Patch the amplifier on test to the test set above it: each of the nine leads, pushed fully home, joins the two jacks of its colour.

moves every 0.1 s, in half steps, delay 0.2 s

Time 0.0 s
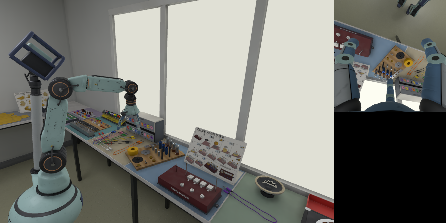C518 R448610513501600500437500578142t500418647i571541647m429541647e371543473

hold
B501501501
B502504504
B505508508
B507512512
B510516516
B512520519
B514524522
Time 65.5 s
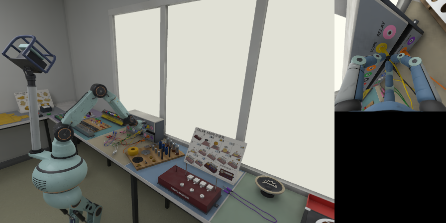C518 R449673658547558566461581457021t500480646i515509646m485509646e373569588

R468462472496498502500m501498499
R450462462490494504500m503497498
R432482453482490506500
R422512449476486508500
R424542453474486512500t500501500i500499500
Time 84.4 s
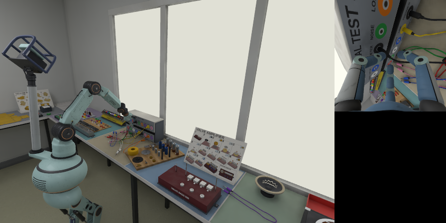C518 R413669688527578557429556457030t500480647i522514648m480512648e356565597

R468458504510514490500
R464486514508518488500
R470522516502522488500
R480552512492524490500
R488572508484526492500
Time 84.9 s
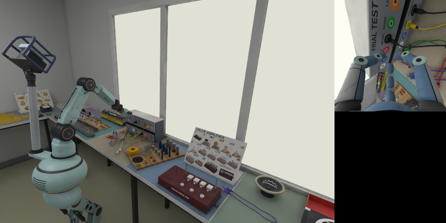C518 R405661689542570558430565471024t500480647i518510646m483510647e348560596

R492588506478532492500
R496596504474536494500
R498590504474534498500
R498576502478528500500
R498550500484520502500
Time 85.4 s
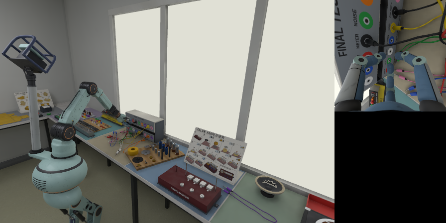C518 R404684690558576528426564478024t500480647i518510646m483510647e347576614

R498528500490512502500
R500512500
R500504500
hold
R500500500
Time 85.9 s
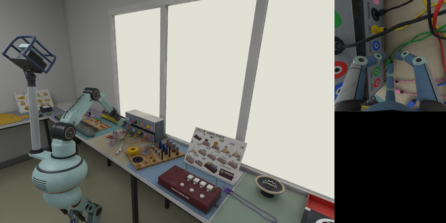C518 R404692690560579515424562481024t500480647i518510646m483510647e347584620

hold
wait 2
R510506502t500506500i496498500m504497500
R520516504500502500500
R534526508i496498500m504497500
R542534512t500504498i496497498m505498498
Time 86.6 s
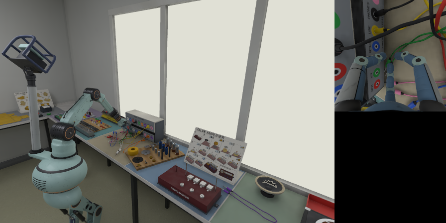C518 R407694690560579515423562481016t500485647i515509647m486508647e348586620

R540536510t500512494i486491492m515492492
R530536508t500499500i499499500m501500500
R518532506t500497502
R510528504
R504524502t500498501
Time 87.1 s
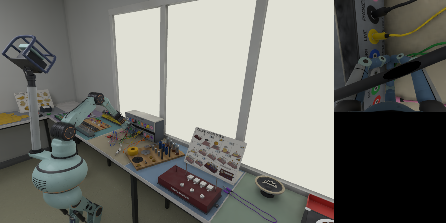C518 R415703692560579515423561481007t500488646i510505645m491505645e354595624

R498520500
R492512496
R486506494500498500500
R478504488500496500500i500501501m499501501
R470502484500492500500m499502501
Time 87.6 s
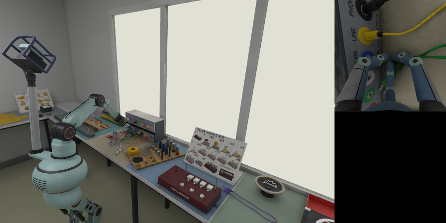C518 R413707692560579516424562481011t500486647i512506646m488505646e354597625

R466502482498490500500
R464502480498488500500m500503501
R462502478500488500500i501503501m500504501
R462502478500486500500
R464502476500484500500
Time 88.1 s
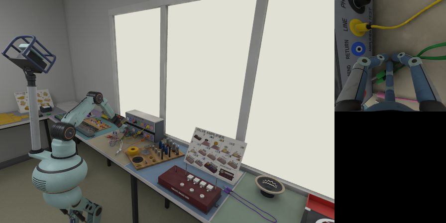C518 R404707687558578522427562473011t500486647i511506646m488505646e350591623

R466502474498482500500m500505501
R466502474498482502500i502503501
R466500476500482502500
R476494482500484502500i502503501m499505501
R484486490500486502500
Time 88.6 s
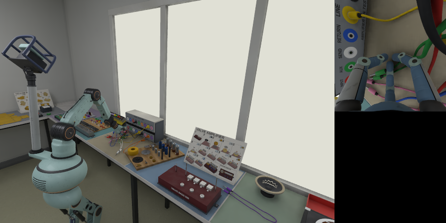C518 R395707681554578531432562461012t500486647i512507647m488507647e347584620

R486472496500486502500i501502501m499501500
R482458500500484500500i501500501m500498500
R470448502498480500500i500499500
R462448502498476500500i499498499m500498500
R468458500500480500500
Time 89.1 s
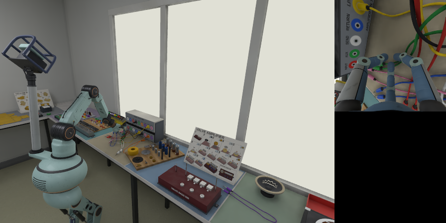C518 R388697681548579538439561450014t500486647i513509648m488508647e345575614

R480472498500488500500
R490486500500494500500
R496494502
hold
hold
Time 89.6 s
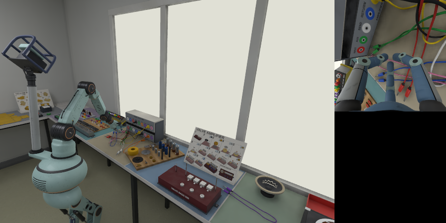C518 R384691681545579542443562445013t500486647i513508647m487508647e343569609

hold
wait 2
R498500510498494502500t500494500i505502500m495502500
R496500520496486504500
R494500538494474504500
R490502552494462506500
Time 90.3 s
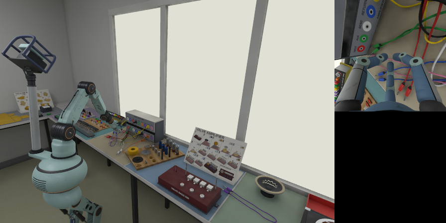C518 R384691683541580543445560442020t500482647i515509647m484509647e343570609

R493502562496454506500
R497502562500448506500
R509506556504448504500
R522506552508450502500
R530508542514454498500
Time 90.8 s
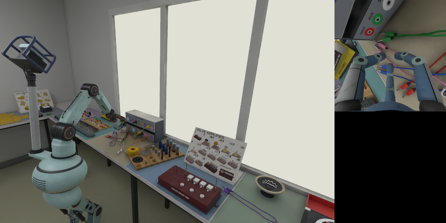C518 R383693699515583554476556421024t500480647i517510647m482510647e350576612

R534508532516460496500
R528506520514472496500
R518504512510484498500
R508502506506492500500
R504502502
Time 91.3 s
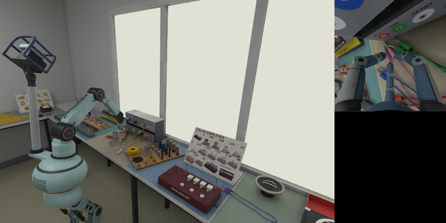C518 R389694706501576565498565424024t500480647i517510647m482510647e359583614

hold
R500500500
hold
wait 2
R504510504
R506522510500498498500
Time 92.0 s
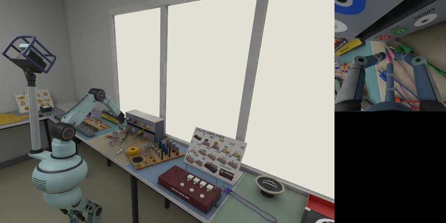C518 R389694706500575566499566425024t500480647i517510647m482510647e359584614

R508532512
R508536514
R506530508
R502520504
R498514500
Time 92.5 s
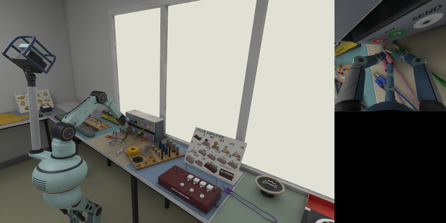C518 R391703709500575566500566425024t500480647i517510647m482510647e362591618

R494512498
R492510496
R492510496i500502500
R494510494m500501500
R498508490i499505501
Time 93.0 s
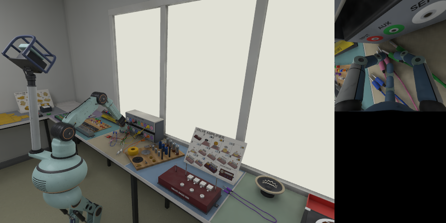C518 R389705708500575566501566425022t500480647i518506646m483509647e361592618

R500508484i500506502
R502508480i501507502
R502512482i501508502
R502510490i501505501
R500512494
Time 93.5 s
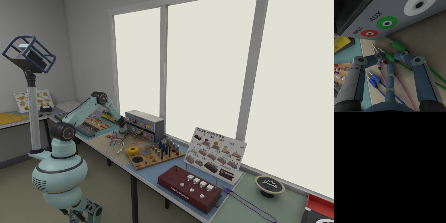C518 R390706705500575566501566425022t500480647i517509646m483509646e362591617

R500514496
Rm499503501
Ri502508502m499505501
Ri502510502m499506501
Rm499507502
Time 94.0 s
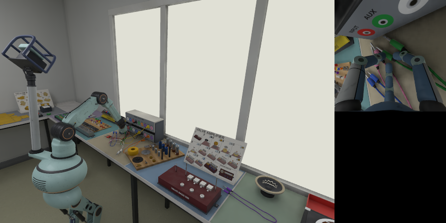C518 R390707704500575566500566425021t500480647i516506646m483506646e362592618

Ri502511502m500508502
Ri503512503
R500508498i503512503m499509502
R500500496i503513503m499510502
R502498494i503513503
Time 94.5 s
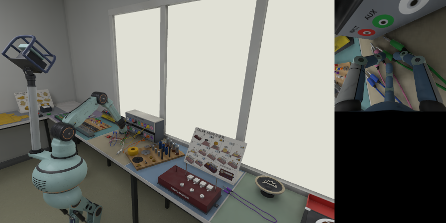C518 R390707704500575566500566425021t500480647i516507646m483507646e362592617

R502500492m499508502
R502506492
R502514496i504508502m498505502
R502518498
R502518498m498505502
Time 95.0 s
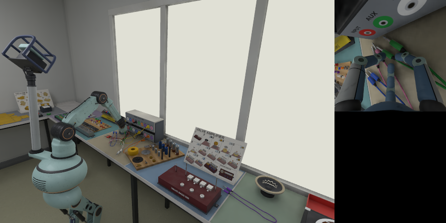C518 R390706703500575566500566425023t500480647i516511646m483510646e363590617

Ri505509503m498506502
hold
hold
Rt500495500i485491496m514492497
Ri480489491m520489491
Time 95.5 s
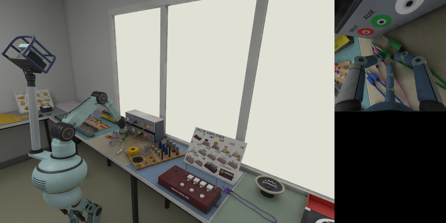C518 R390706703500575566501566425022t500480647i516509646m483509646e363591617

Ri482491492m518491492
Ri492498497m509498496
Ri490498497m511499496
Ri489497496m512498495
Ri489496495m513497494
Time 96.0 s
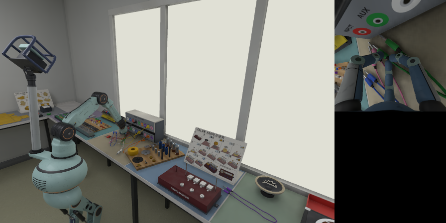C518 R390708703500575566500566425011t500475647i508501644m491500644e363592617

hold
hold
Ri489498493m510500494
Ri484497488m517498488
hold
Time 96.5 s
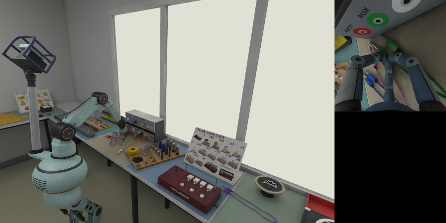C518 R390708703500575566500566425011t500475647i507499644m492499645e363592617

hold
Ri485498491
Rm515499491
hold
hold
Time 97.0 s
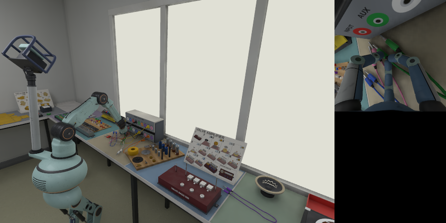C518 R390708703500575566500566425010t500475647i507499642m492499643e363592617

hold
R500496500
R498492498
R490486490
R482478482
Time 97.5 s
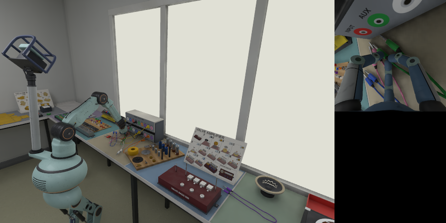C518 R390707702500575566500566425010t500475647i507499642m492499643e363591617

R470464470498502502500
R462452458498508506500
R465434444498514508500
R477420436498518508500
R499412434500524510500
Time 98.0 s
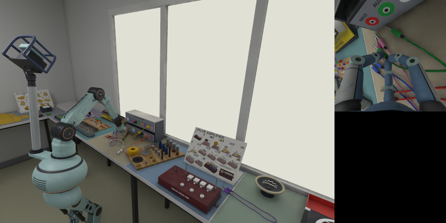C518 R382694691502576565492565424010t500475647i507499642m492499643e357577610

R521412436504528510500
R543414440506532508500
R561420445506534506500
R582436455508536506500
R596454465508538506500
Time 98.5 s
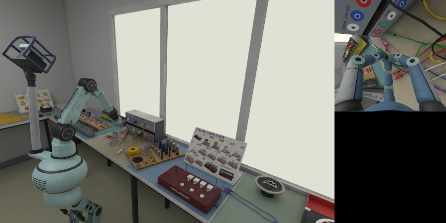C518 R390672676513573566469567432010t500475647i507499642m492499643e351558591

R596480479506536508500
R582502491504532510500
R558520501504526512500
R534528506502520510500
R518522506500514508500
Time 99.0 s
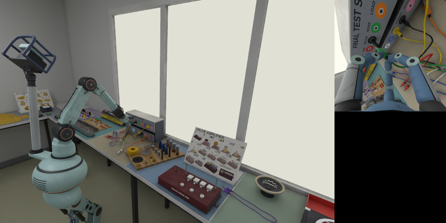C518 R413669671527572564445566449010t500475647i507499642m492499642e356559589

R506514506500508506500
R502508502
hold
R500500500
hold
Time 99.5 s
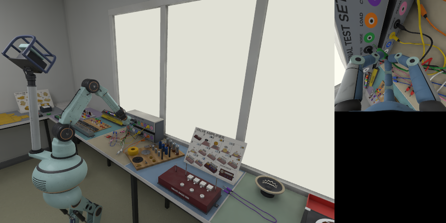C518 R415672672528573563438564454010t500475647i507499642m492499642e358562592

hold
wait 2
R504500504504506502500
R508502506508512506500
R510502510510514510500
R512502514510514510500
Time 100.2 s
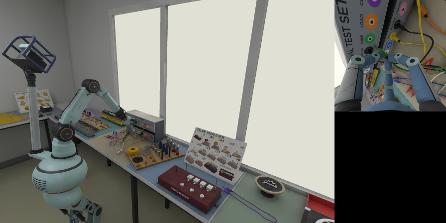C518 R416672673529572563435563458010t500475647i507499642m492499642e359562592

R512502514508512506500
R512500514
R510500510
R506500506
R504498504
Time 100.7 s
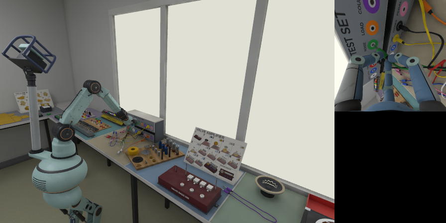C518 R419673677531570565429562467010t500475647i507499642m492499642e360565594

hold
R500500500
hold
R500500500
R506500508
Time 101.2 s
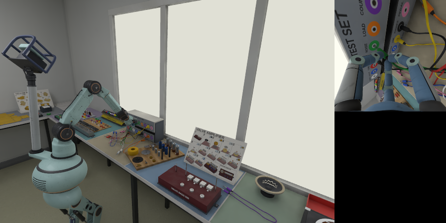C518 R420673677531570565429562467010t500475647i507499642m492499642e360565594

R512498514
R516496518
R518496520
R518500522
R520498524
